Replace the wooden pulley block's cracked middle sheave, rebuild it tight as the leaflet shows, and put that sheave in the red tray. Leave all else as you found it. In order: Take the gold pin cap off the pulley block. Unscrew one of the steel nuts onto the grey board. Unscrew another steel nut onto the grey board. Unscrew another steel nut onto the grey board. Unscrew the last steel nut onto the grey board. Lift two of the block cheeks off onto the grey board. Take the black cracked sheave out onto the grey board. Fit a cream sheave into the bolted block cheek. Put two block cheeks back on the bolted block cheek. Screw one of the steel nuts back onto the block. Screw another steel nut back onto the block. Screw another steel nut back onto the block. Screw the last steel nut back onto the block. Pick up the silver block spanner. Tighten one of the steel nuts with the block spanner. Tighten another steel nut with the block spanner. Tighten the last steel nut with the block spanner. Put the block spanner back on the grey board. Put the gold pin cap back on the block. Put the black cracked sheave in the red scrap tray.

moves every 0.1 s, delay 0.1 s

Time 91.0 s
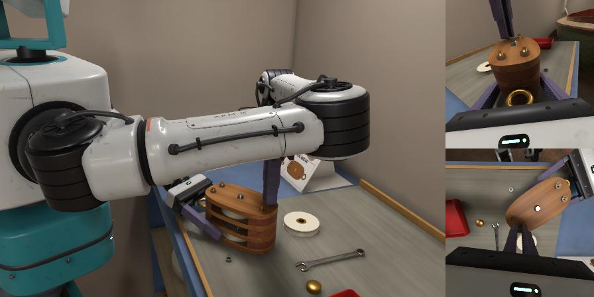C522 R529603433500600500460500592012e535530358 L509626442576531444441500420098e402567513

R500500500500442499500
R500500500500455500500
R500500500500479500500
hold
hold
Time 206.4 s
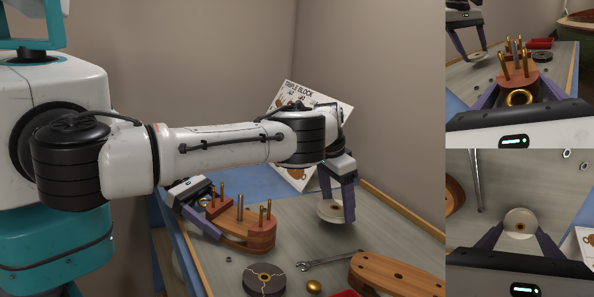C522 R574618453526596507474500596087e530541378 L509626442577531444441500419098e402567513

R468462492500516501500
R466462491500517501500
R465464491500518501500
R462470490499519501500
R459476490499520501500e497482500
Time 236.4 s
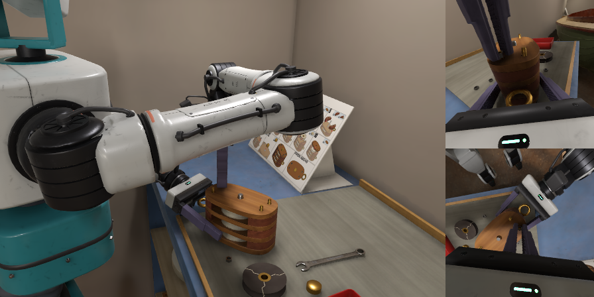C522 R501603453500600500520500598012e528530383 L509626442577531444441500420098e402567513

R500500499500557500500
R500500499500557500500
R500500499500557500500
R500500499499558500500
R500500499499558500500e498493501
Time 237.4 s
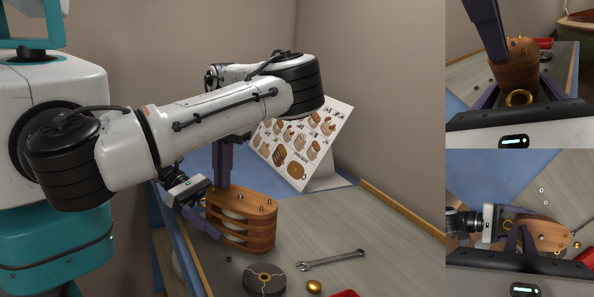C522 R502603453500600500569500428012e526524383 L509626442577531444441500419098e402567513

R500500499500558500500
R500500499500557500500
R500500500500557500500
R500500500499557500500
R500500500500544500500
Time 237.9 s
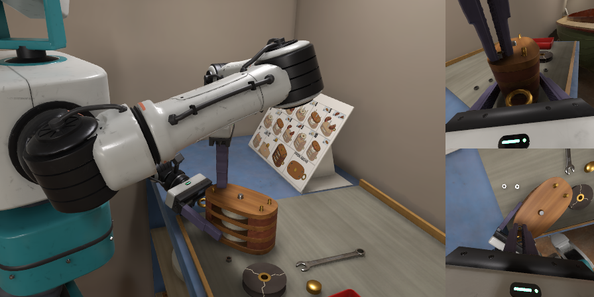C522 R502603453500600500468500405012e525520383 L509626442577531444441500419098e402567513

R500500500500521500500
hold
R500500500500501500500
hold
hold
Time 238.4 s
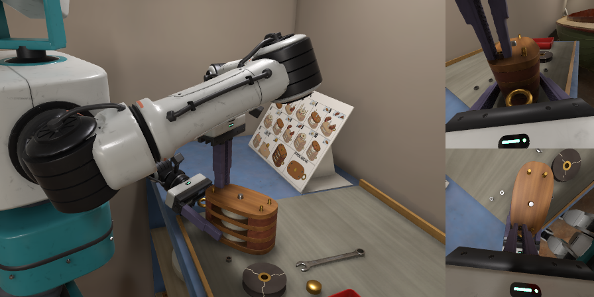C522 R502604453500600500441500419012e524519383 L509626442577531444441500420098e402567513

R500500500500500500514
R500500500500500500510
hold
hold
R500500500500487500500e500499500
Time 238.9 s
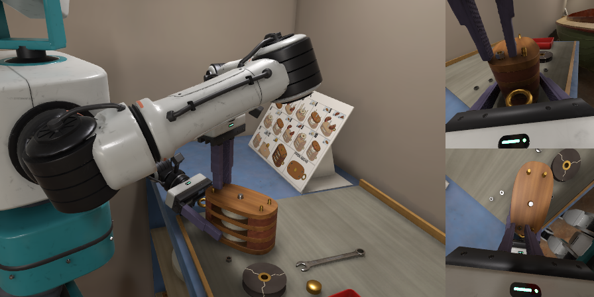C522 R502604453500600500441500419022e524519383 L509626442577531444441500420098e402567513

R500500500500463500500
R500500500500448500500
R500500500500443500500
R500500500500442500500
R501500500500443500500
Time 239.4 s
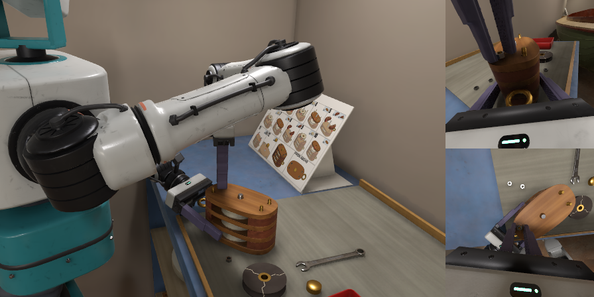C522 R501603453500600500528500404022e526523383 L509626442577531444441500420098e402567513

R500500500500443500500
R500500500500443500500
R500501500500443500500e501503499
R500500500500442500500
R500500501500442500500
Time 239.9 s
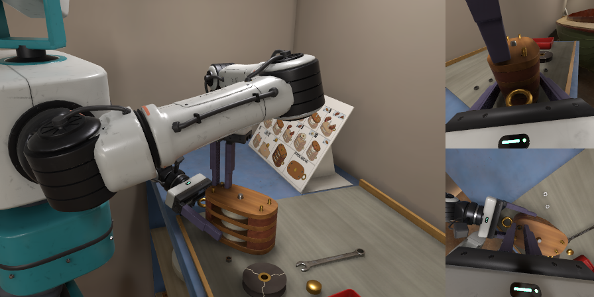C522 R502603453500600500598500480022e527526383 L509626442577531444441500420098e402567513

R500500501500443500500
R500500500500443500500
R500500499500442500500
R500500500500442500500
R500500500500443500500
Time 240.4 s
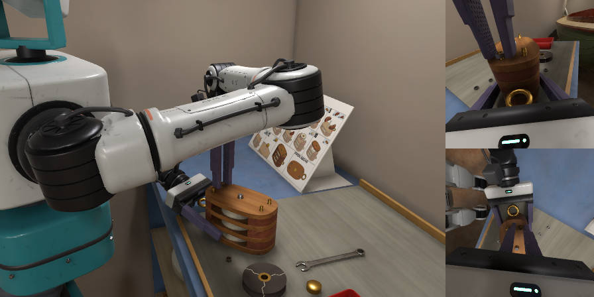C522 R501603453500600500563500578022e528529382 L509626442577531444441500420098e402567513

R500501500500443500500
R500500500500443500500e500503501
R500500500500443500500
R500500500500442500500
R501500500500442500500
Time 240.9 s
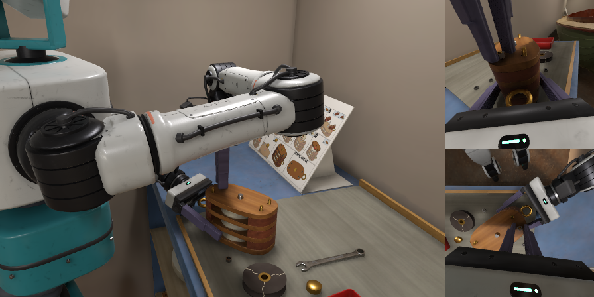C522 R501603453500600500450500587022e528532382 L509626442577531444441500420098e402567513

R501500500500443500500
R500500500500443500500e500500500
R500501500500443499500
R500500501500455499500
R500500500500478500500
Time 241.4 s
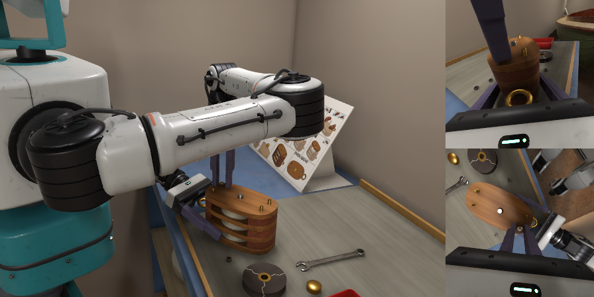C522 R502603453500600500401500515022e528533382 L509626442577531444441500420098e402567513

R500500500
hold
hold
R500500500500501500478
hold
hold
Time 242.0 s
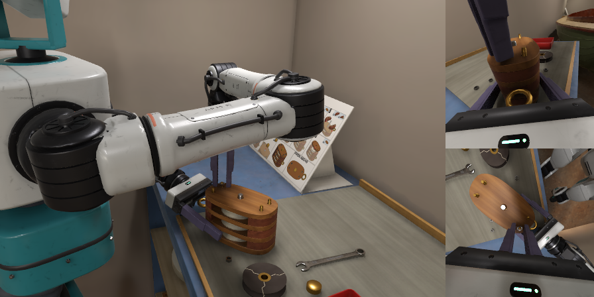C522 R501603453500600501401500511022e528533382 L509626442577531444441500420098e402567513

hold
hold
hold
R500500500500513500500
R500500500500536500500
R500500500499552500500
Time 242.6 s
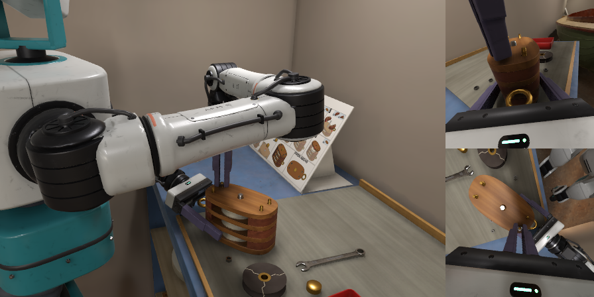C522 R501603453500600501403500526012e528533382 L509626442577531444441500420098e402567513

R500500500500556500500
R500500500500557500500
R501500500500557500500e499493500
R501500500500557500500
R501501500500558500500
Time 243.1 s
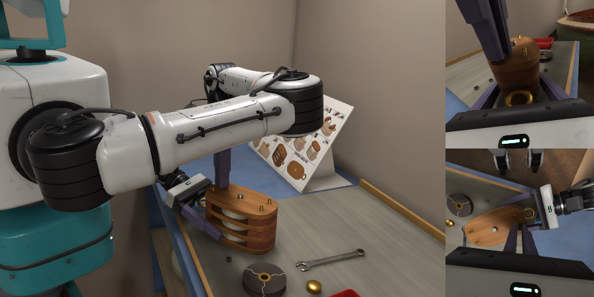C522 R501603453500600500476500597012e528531383 L509626442577531444441500419098e402567513

R501500499500558500500
R501501499500558500500
R501501499500557500500
R500501499500557500500
R500501499500558500500e499493500
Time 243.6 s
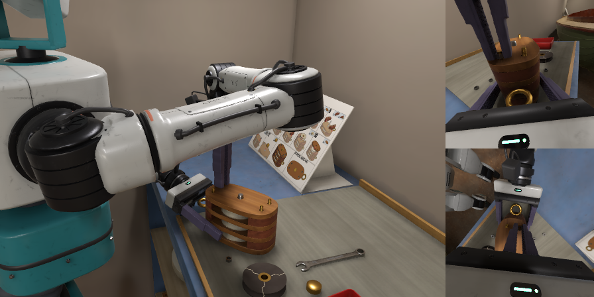C522 R501603453500600500575500566012e527529383 L509626442577531444441500419098e402567513

R500501499500558500500
R500501499500557500500
R500501499499557500500
R500501499499557500500
R500501499500557500500e498492500
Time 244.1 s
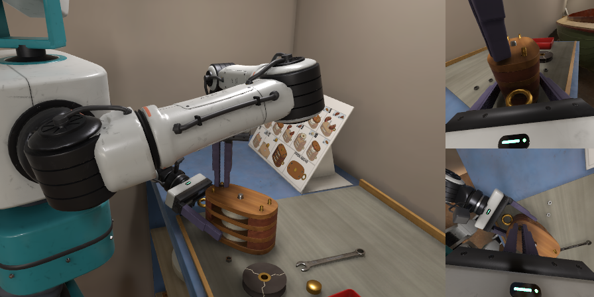C522 R502604453500600500593500464012e527526383 L509626442577531444441500419098e402567513

R500501499500557500500
R500501499500558500500
R500501499500558500500
R500501499500557501500
R500501500499557501500e496490502
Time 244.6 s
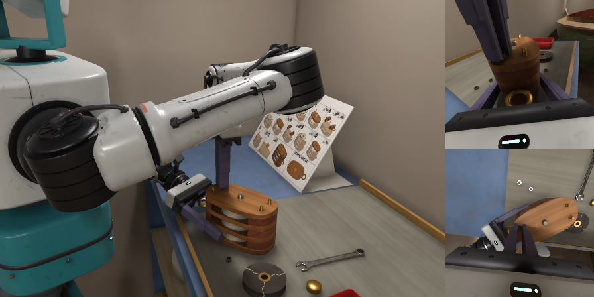C522 R502604453500600501511501401012e526522383 L509626442577531444441500419098e402567513

R500501500499557500500
R500501500500545500500
R500500500500522500500
hold
hold
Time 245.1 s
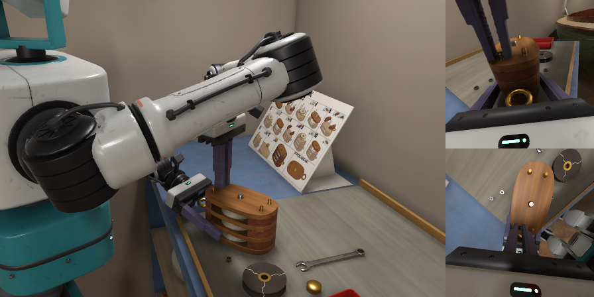C522 R502604453500600500441500419012e524519383 L509626442577531444441500420098e402567513

R500500500500499500514
R500500500500499500510
hold
hold
hold
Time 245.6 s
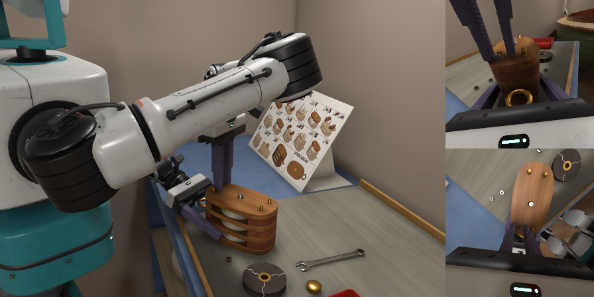C522 R502604453500600500442500419022e524519383 L509626442577531444441500420098e402567513

hold
R500500500500496500500
R500500500500476500500
R500501500500455500500
R500501500500445500500
R500500500500443500500
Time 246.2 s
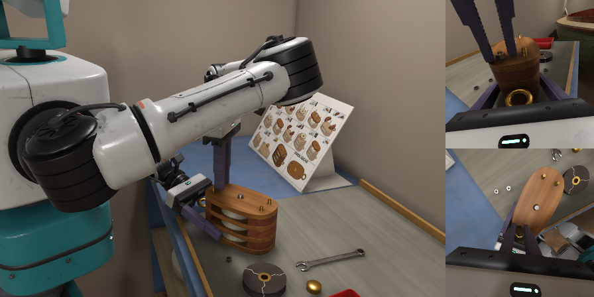C522 R501604453500600500484500401022e525522383 L509626442577531444441500420098e402567513

R501500500500443500500
R500500501500442500500
R500500500500442500500
R500500500500443500500
R500500500500443500500
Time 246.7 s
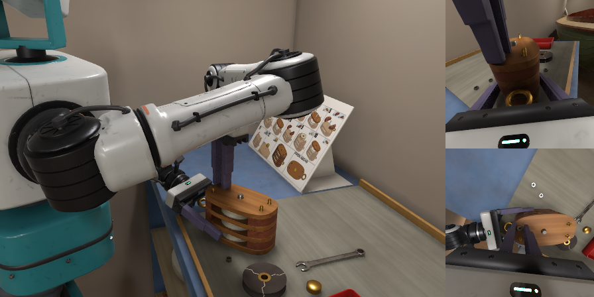C522 R502604453500600499580500440022e527526383 L509626442577531444441500420098e402567513

R500500501501442500500e501503499
R500500500500442500500
R500500500500443500500
R500500500500443500500
R501501500500443500500
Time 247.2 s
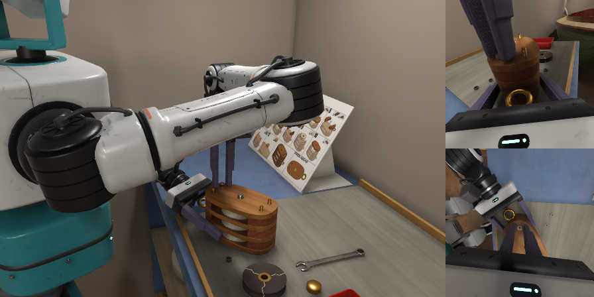C522 R501604453500600500590500544022e527529383 L509626442577531444441500420098e402567513

R500500500500443500500
R500500500500443500500
R500500500500442500500e500502501
R500500500500442500500
R500500500500443500500
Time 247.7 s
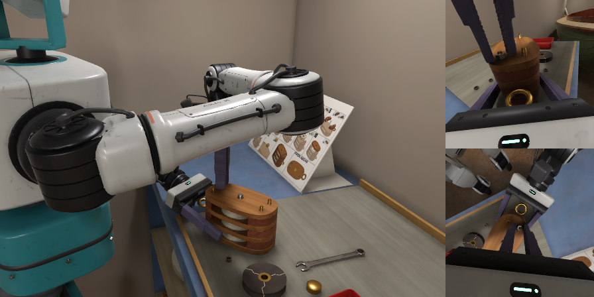C522 R502604453500600500503500600022e528531382 L509626442577531444441500420098e402567513

R500501500500443500500
R500501500499443500500
R500500500500442500500
R500499501500442500500
R501500500500447499500e500500500
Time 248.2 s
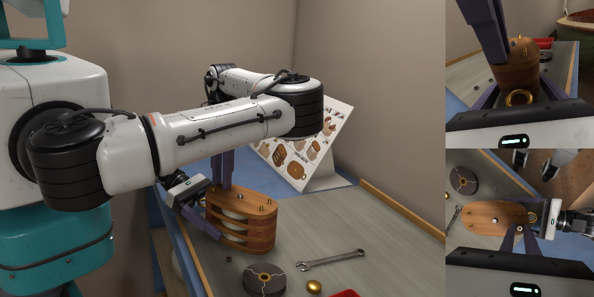C522 R501604453500600500413499548022e528534382 L509626442577531444441500420098e402567513

R500501500500467500500
R500500500500488500500
hold
R500500500
R500500500500501500478
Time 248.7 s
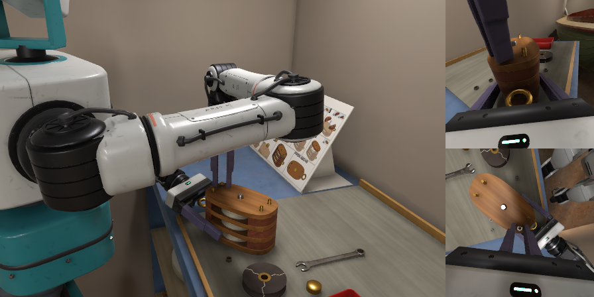C522 R501604453500600500400500510022e528534382 L509626442577531444441500420098e402567513

hold
hold
hold
hold
hold
R500500500500504500500
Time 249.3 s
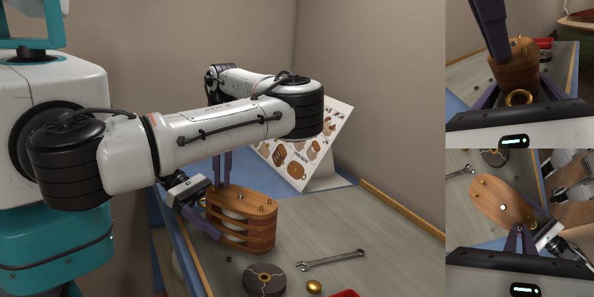C522 R501604453500600500401500510012e528534382 L509626442577531444441500419098e402567513

R500500500500524500500
R500500500500545500500
R500500500500555500500
R500500500500557500500
R500500500500558500500e499493500
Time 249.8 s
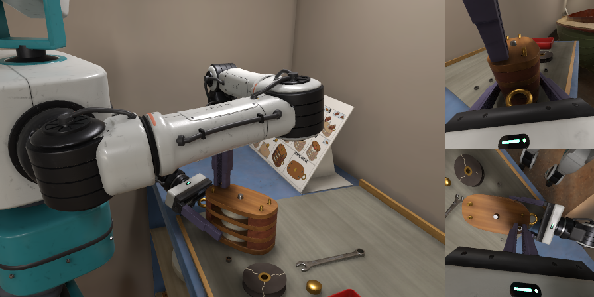C522 R501604453500600500429500571012e528533382 L509626442577531444441500419098e402567513

R500501500500558500500
R500501500500557500500
R500501499500557500500
R500501499500558500500
R500501499500558500500
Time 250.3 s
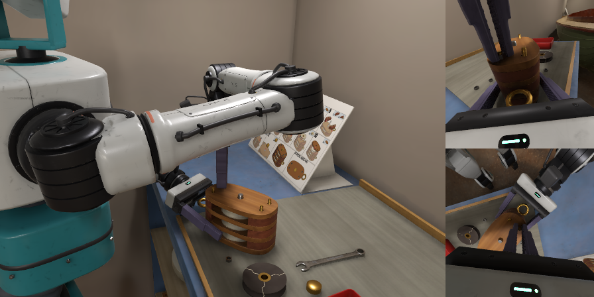C522 R501604453500600500530500595012e528530383 L509626442577531444441500419098e402567513

R500501499500557500500
R500501499500557500500e499493500
R500501499500557500500
R500501499500557500500
R500501499500557500500
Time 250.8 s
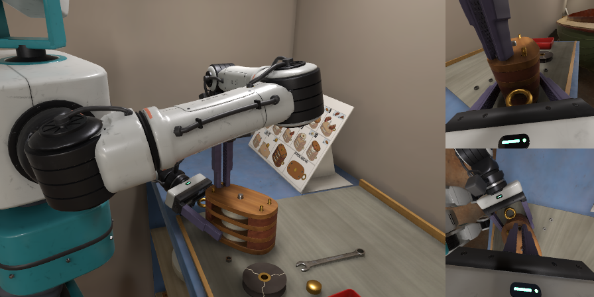C522 R501604453500600500598500517012e527527383 L509626442577531444441500419098e402567513

R500501499500558501500
R500501499500558500500e498492500
R500501499500557500500
R500501499499557500500
R500501499499557500500
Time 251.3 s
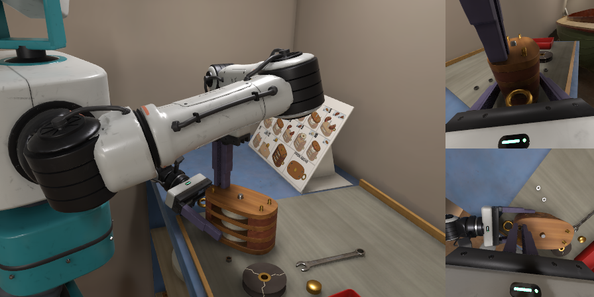C522 R502604453500600500561500421012e526524383 L509626442577531444441500419098e402567513

R500501500500557500500
R500501500500558500500
R500501500500558500500
R500501500500553500500e497490500
R500501500500533500500
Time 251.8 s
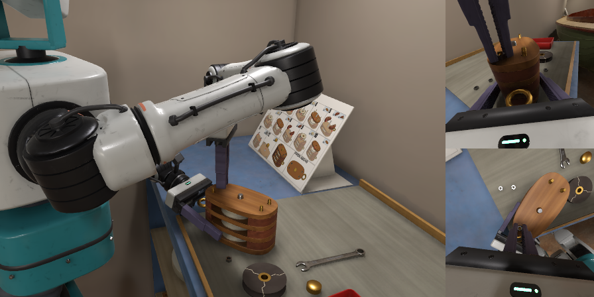C522 R502604453500600500458500409012e525520383 L509626442577531444441500420098e402567513

R500501500500512500500
hold
hold
R500500500500499500514
R500500500500499500510
hold
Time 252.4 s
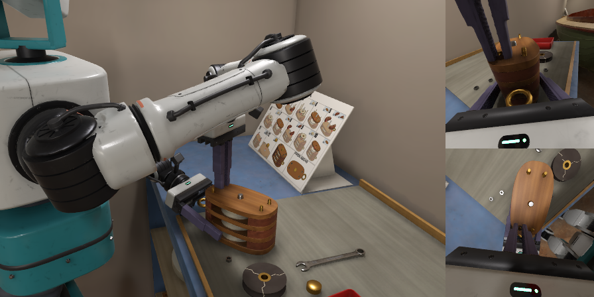C522 R502604453500600500441500419012e525519383 L509626442577531444441500420098e402567513

hold
hold
hold
R500500500500496500500
R500500500500476500500
